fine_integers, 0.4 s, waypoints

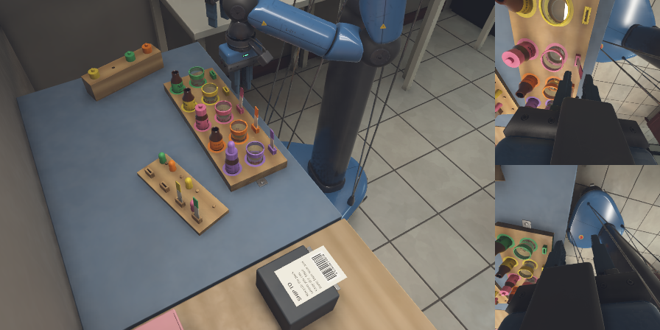R 261 -180 144, 0 0 -100, -84 -54 0, 46. L 292 106 121, 0 -1 -100, -99 -16 0, 22. Base. Camera 555 880 792, -22 -60 -77, -94 34 0
26076,-17967,14399,-27576,15039,-7,4565,29192,10586,12077,23916,-20317,100,2183,0,0,0

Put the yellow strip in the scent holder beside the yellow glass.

26070,-17957,14399,-27577,15039,-8,4565,26886,15954,14477,23983,-20311,35,2183,25,-30,0
